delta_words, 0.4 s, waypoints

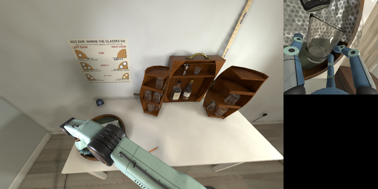R -347 733 218, 20 96 -20, -7 -19 -98, 64, tips 0 -85 145, 15 9 147, -15 9 146. Base. Head -3 43. Camera 784, 0 68 73, 100 0 0

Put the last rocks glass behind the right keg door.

R right 0 close 14t500507501i494496500m506497500 B500500500
